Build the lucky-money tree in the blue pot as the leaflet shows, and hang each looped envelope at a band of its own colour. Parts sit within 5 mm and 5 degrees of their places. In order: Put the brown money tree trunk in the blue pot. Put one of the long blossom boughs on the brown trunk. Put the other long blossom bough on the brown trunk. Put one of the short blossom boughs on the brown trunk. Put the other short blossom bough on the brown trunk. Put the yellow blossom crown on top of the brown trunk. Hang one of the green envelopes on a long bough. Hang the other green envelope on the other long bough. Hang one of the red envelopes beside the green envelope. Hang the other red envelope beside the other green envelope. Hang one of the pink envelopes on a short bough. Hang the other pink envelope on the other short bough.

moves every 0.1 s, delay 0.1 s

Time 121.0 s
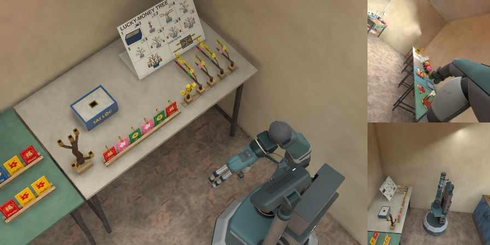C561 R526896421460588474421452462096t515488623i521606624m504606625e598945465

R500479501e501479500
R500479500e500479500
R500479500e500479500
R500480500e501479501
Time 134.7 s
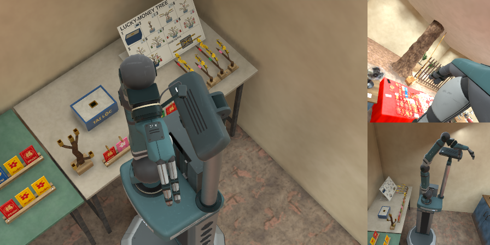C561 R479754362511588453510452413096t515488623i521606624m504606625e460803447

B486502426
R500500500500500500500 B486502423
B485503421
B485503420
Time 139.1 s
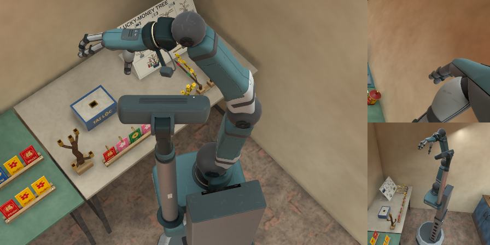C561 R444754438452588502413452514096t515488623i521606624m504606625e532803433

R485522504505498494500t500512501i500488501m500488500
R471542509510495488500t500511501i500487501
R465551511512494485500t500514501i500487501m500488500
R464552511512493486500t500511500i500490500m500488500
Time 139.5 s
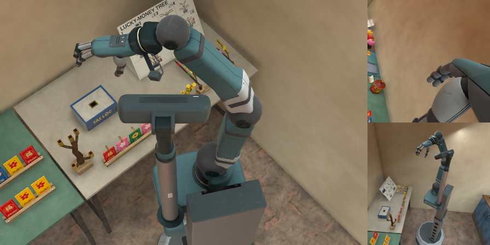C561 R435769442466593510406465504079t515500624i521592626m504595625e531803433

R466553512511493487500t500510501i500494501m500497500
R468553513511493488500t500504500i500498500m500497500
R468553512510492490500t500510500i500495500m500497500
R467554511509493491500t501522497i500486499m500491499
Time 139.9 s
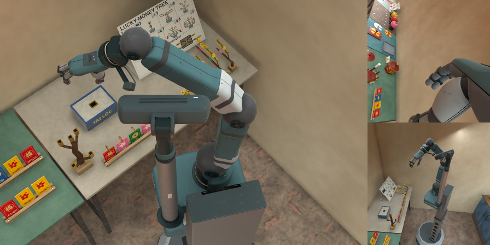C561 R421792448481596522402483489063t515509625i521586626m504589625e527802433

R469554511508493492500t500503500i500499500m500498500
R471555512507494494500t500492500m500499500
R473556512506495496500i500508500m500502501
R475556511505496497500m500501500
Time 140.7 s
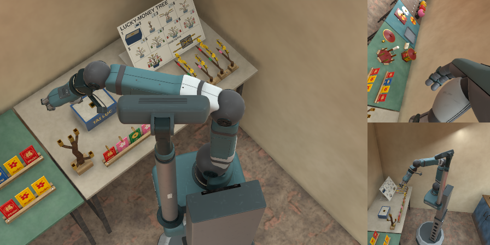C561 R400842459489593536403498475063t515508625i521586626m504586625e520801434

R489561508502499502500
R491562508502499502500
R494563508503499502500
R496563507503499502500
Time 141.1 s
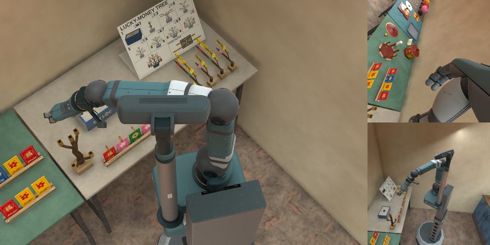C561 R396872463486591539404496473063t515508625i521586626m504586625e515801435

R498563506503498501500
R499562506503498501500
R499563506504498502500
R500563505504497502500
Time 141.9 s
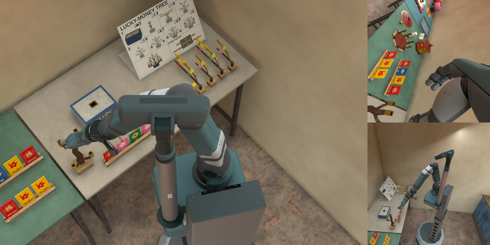C561 R395923468480585549406497466063t515508625i521586626m504586625e484807442

R496563507506496503500
R493562507507496502500
R491562508507495503500
R490562508508495503500
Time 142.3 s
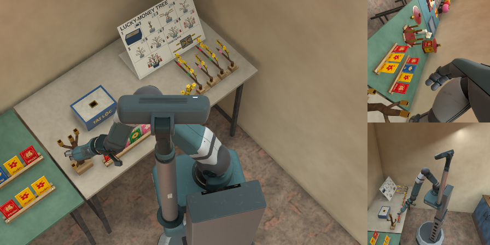C561 R393950472474579556408498460063t515508625i521586626m504586625e459824449

R490562508508495504500
R489562509508496504500
R490558509508496504500
R490551508508496504500
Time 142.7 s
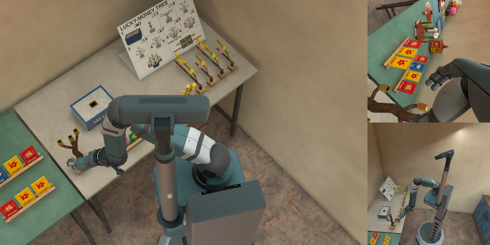C561 R388976476467570563411499454063t515508625i521586626m504586625e441849456

R491541507506497503500
R493531506505498502500
R496516504
hold
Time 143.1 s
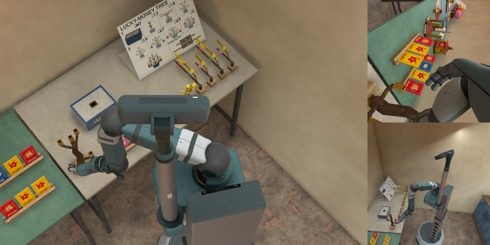C561 R385990479463564567413501451063t515508625i521586626m504586625e436865458

hold
R500500499
R498502501t500505500i500496500m500495500
R490509512500502501500
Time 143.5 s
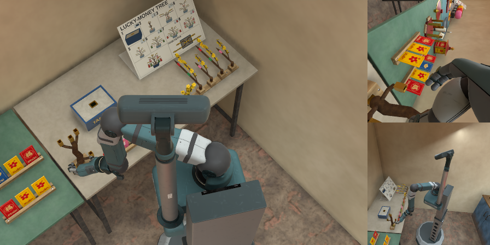C561 R385990479463564567413501451062t515508625i521585626m504585625e436865458

R483517522500504501500i500496500m500495500
R481521526499504500500t500504500i500495500m500495500
R482520524500504500500t500504500m500495500
R487516519500503500500t500504500i500495500m500495500
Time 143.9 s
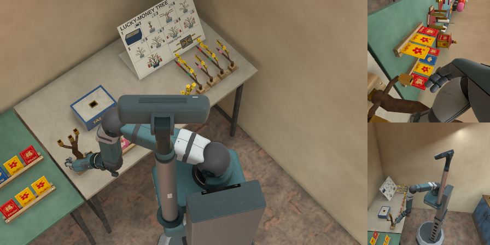C561 R378998489466564569410500456050t515514625i521579626m504578625e435875463

R492513515500502500500t500504500i500495500m500495500
R494512513500502500500t500504500i500494500m500495500
R494511512500502500500t500504500i500494500m500495500
R496507507t500504500i500494500m500495500
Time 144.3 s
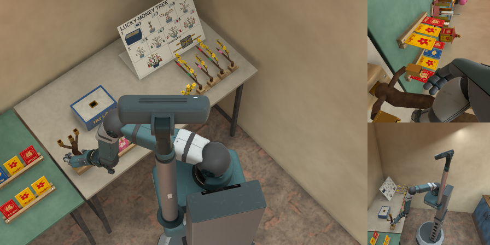C561 R375999496469564570409500459039t515518625i521573626m504572625e436881466

Rt500504500i500494500m500495500
Rt500505500i500494500m500495500
Rt500505500i500494500m500495500
Rt500505500i500494500m500495500
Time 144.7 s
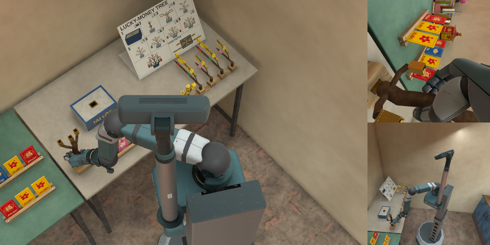C561 R374999496469564570409500459028t516523625i521566626m504567625e436882466

Rt500505500i500494500m500495500
Rt500501500i500493500m500500499
Rt500508498i500495498m500498499
Rt501517495i500491496m500496498
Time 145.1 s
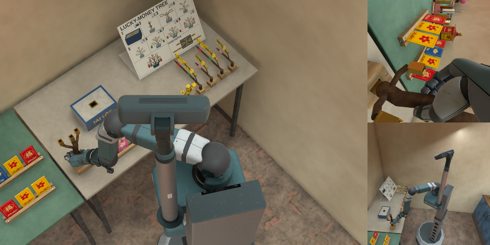C561 R374999496469564570409500459025t515524625i521562626m504565625e436882466

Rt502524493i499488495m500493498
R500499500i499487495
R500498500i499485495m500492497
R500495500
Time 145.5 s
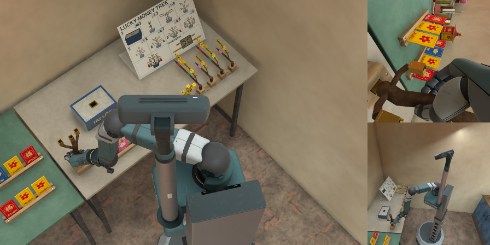C561 R374999496469564570409500459022t515526624i521562625m504564625e436882466

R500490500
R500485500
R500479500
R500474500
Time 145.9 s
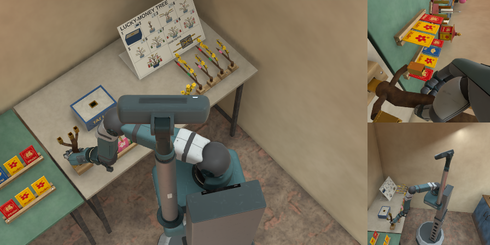C561 R374997496469564570409500459017t515528624i521557624m504565626e436876466

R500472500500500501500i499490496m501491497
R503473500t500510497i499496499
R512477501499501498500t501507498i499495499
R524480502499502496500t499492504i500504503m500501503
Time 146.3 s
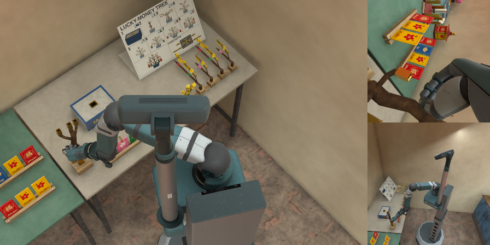C561 R376987496470565570408500460000t516542621i520552623m505556622e438865465

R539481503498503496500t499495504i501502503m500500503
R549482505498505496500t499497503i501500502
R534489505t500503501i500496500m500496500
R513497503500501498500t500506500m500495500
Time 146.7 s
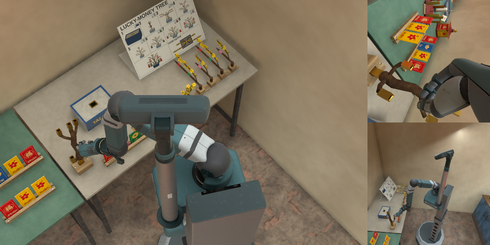C561 R393980496476568569407504464002t515537624i521553626m505555625e443853467

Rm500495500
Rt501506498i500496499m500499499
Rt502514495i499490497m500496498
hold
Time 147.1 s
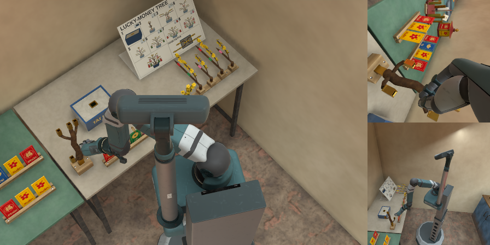C561 R393981497477568570407505464000t515542624i521551626m505551624e443853467

R496502500499500500500t501507497i500495498m500501500
R490506499498501500500t501492500i501509501m500510501
R487508499497501501500t500478500i501522500m500522501
R486507500496502501500t500475501i501521501m500519501
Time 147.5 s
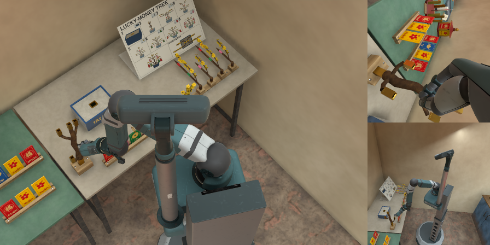C561 R390983497477570568406504465007t515536624i522558626m504560625e442855467

R486507500496502501500t500482500i500518499m500516500
R486508499497501500500t500492500i499508499
R486508499497501500500
R486508499497501501500
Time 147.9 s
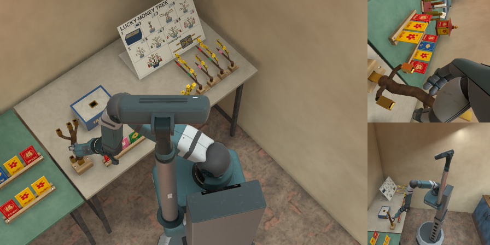C561 R383987497479573564405501468042t515518624i521575625m504575625e441859467

R486507499497502501500
R486508499496502500500
R487508500497502500500
R488509502498501501500
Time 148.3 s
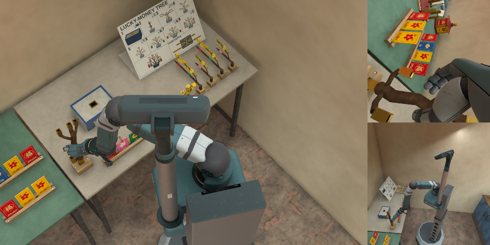C561 R378990497480576562405499470042t515518624i521575625m504576625e439863466

R491510504498502501500
R492511506
R494511507499501500500
R496511508500501500500
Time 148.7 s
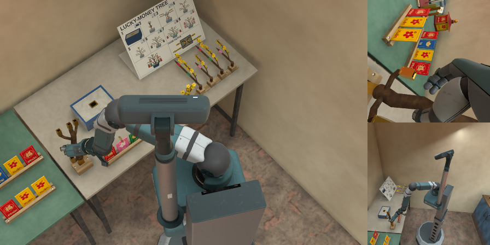C561 R374995500481577561404498472042t515518624i521575625m504576625e438869468

R497511508500501500500
R497511508500501500500
R498508506500501500500
hold
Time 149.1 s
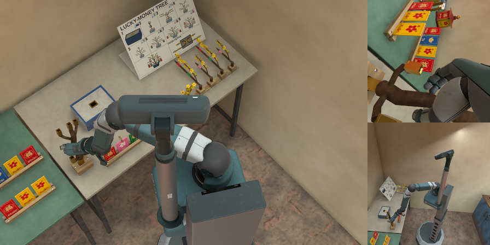C561 R373999503482577561404498473042t515518624i521575625m504576625e438874469

hold
hold
Rt500503500i500498500m500498500
Rt500506500i500495500m500495500
hold
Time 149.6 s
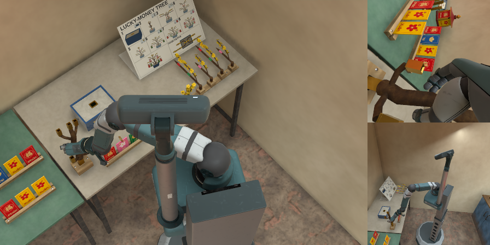C561 R373999503482577561404498473038t515520624i521573625m504574625e438874469

Rt500504500i500495500m500495500
Rt500504500i500495500m500495500
Ri500495500m500495500
Rt500504500i500495500m500495500
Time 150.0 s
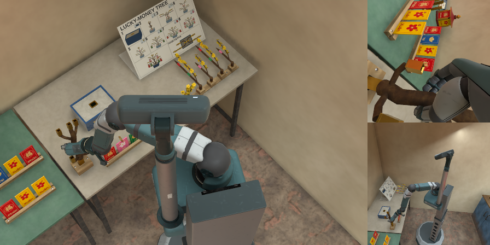C561 R373999503482577561404498473027t515525624i521567625m504567625e438874469

Rt500504500i500495500m500495500
Rt500499500i501500500m500495500
Rt501505499i500497499m500499499
Rt501514496i500492497m500498498
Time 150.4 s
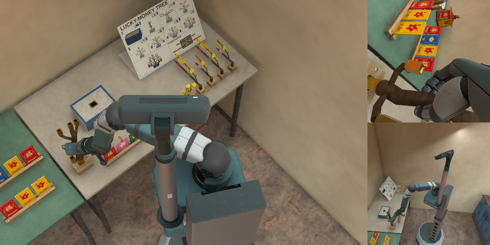C561 R373999503482577561404498473024t515525625i521565625m504564626e438874469

Rt502522494i499488496m500496498
Rt502521494i499487496m500494498
hold
Ri499486496m500493498
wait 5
R500498501
R500496501
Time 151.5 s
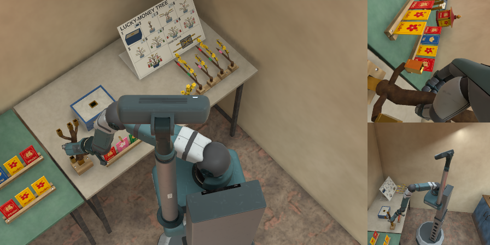C561 R373999503482577561404498473021t515528624i521564625m504564625e438874469

R500492501
R500486502
R500480502
R502476503500501500500
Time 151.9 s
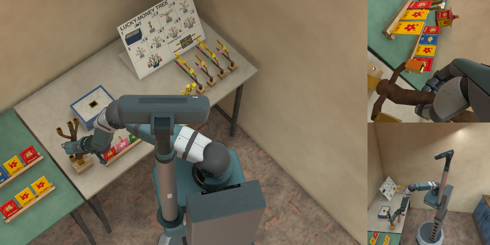C561 R373995504482577561404498474021t515528624i521564625m504563625e439869469

R510477502499502499500
R521480500498503499500
R535482498497504498500
R547483498497505498500
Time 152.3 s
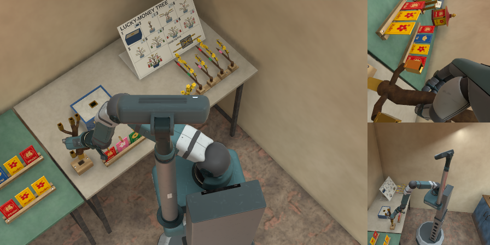C561 R379986504484579560403498477021t515528624i521564625m504563625e442858469

R554484499498505499500
R556485502500506500500
R557487506502506501500
R557489510505506502500
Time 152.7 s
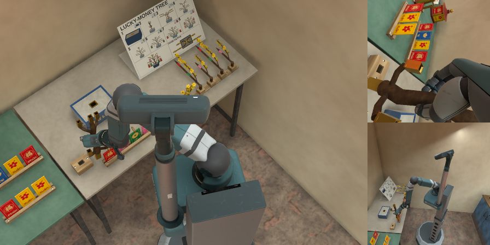C561 R405979503490579560401498485021t515528624i521564625m504563625e449848472

R556492517508505502500
R553493522511504501500
R547493522511504500500t501520494
R539492518509504500500
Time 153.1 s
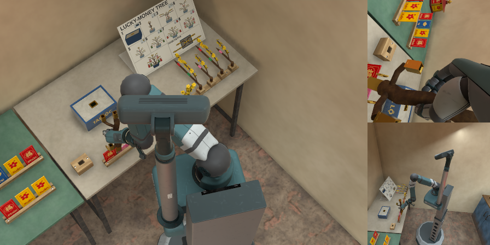C561 R427975509492570571400498491021t515528624i521564625m504563625e455847481

R523494511505503500500
R509498505
hold
R501500501501500500500
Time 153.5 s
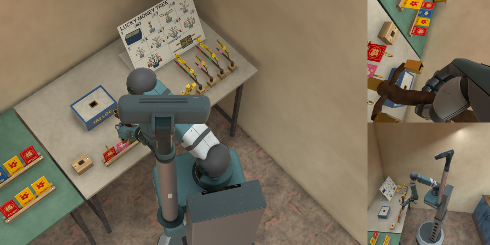C561 R433973512494567574400498494021t515528624i521564625m504563625e457848484

hold
hold
hold
B506500502
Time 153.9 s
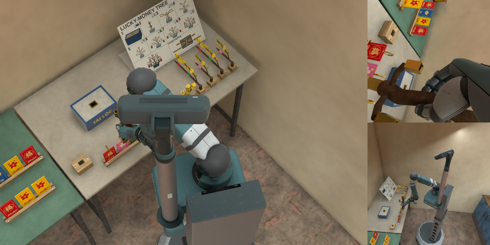C561 R433973512494567574400498494021t515528624i521564625m504563625e457848484

B516500507
B527500512
B537501516
Rt500520494 B546501520
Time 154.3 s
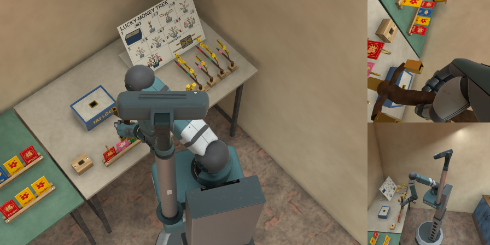C561 R429973518492566574400498491021t515528624i521564625m504563625e453848492

B554501522
B560501524
R499500501 B565502528
B567502530
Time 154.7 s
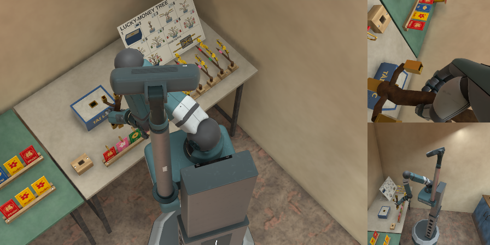C561 R416973535487566574401498484021t514528624i521564625m504563625e441848512

B567502528
B566502527
B563502526
B557501524
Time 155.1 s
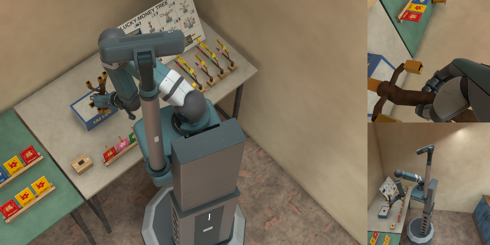C561 R399973553480567572403498476021t514528624i521564625m504563625e426848532

B550501521
B542501518
R502499499 B532501514
B521500509
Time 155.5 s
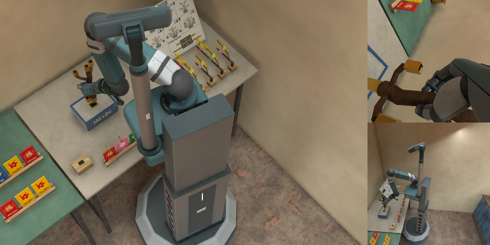C561 R386973565476567571405498470021t514528624i521564625m504563625e415848545

B511500504
hold
hold
hold
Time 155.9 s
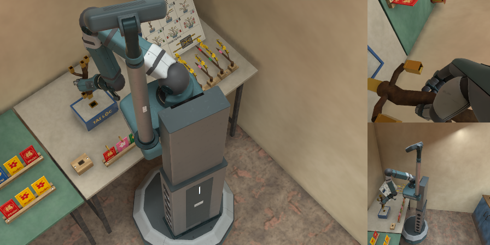C561 R383973568476567571405498469021t514528624i521564625m504563625e414848547

R500499500
hold
hold
R501508500499500499500
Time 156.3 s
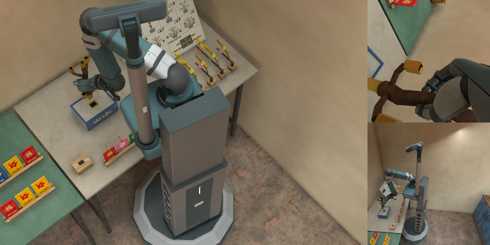C561 R383973568475567571405498469021t514528624i521564625m504563625e414848547

R501517500498501498500
R501521500498501498500
R502520500498501499500
R502518500
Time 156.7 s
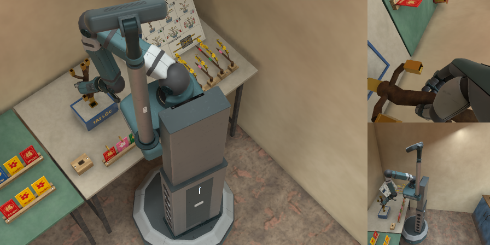C561 R384980568478569569405499470021t514528624i521564625m504563625e411855548

R501516500
R500515500
R500515499
R500516499
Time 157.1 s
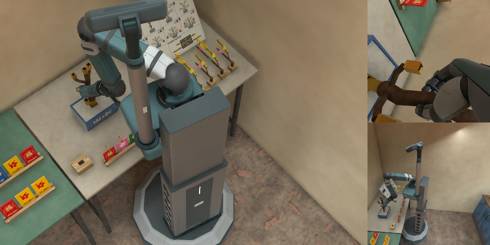C561 R384988568478569569405499470021t514528624i521564625m504563625e409862550

R500516500
R500516500
R501515499
R500510499
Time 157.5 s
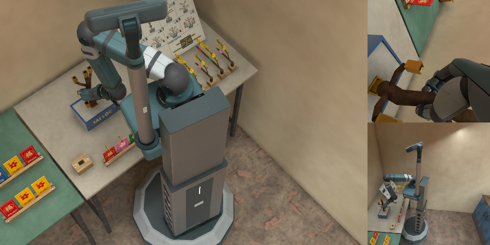C561 R384995568478569569405499470021t514528624i521564625m504563625e407869550

R500504499500500499500
hold
hold
Rt501515496i500489497m500495498
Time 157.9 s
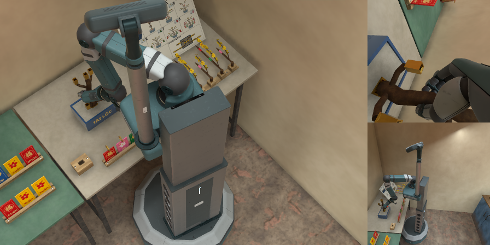C561 R384996568478569569405500470021t514528624i521565626m504564625e407870550

R500500499500500500500t500505499i500496499m500498499
Rt500499500i500501500m500501500
R501499496500499500500t500497500i500503500m500503500
R501493486500497500500t500495500i500505500m500505500
R503487477500495500500t501488500i500512500m500513500
R511487475498497502500t501490500i500510500m501512500
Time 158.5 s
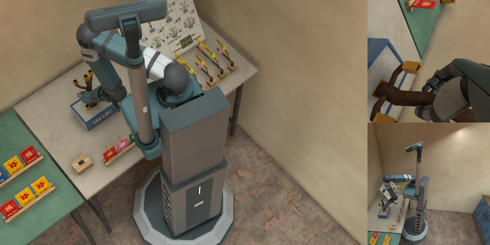C561 R384994564476570568405499467029t514524624i521569626m504568626e406868547

R522490481495502503500t501494500i500506500m500508500
R537496496491510506500m500502500
R550501511489518508500
R556504522490523509500t500501500
